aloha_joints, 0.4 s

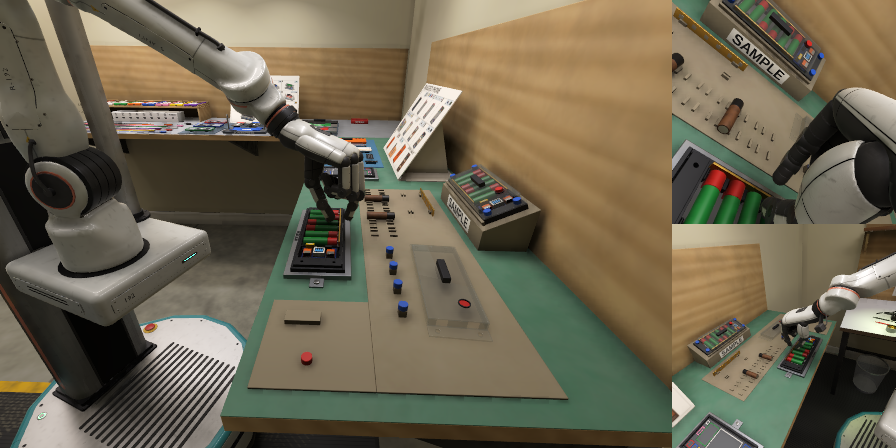R joints -23 -8 129 -40 20 30, 550 186 877, 16 -6 -98, 95 27 14, 7, tips 21 45 176, 22 84 179, 9 64 101, -14 59 91, -30 55 83. Torso joints 347. Base. Camera 749 -343 1143, -32 83 -46, 93 37 1
[-0.404, -0.143, 2.257, -0.692, 0.353, 0.526, 0.05, 0.021, 0.045, 0.176, 0.022, 0.084, 0.179, 0.009, 0.064, 0.101, -0.014, 0.059, 0.091, -0.030, 0.055, 0.083, 0.347, 0.000, 0.000, 0.000]

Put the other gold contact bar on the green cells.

[-0.466, -0.025, 2.113, -0.692, 0.388, 0.550, 0.03, 0.021, 0.049, 0.176, 0.022, 0.084, 0.179, 0.009, 0.063, 0.104, -0.014, 0.057, 0.094, -0.030, 0.056, 0.084, 0.347, 0.000, 0.000, 0.000]
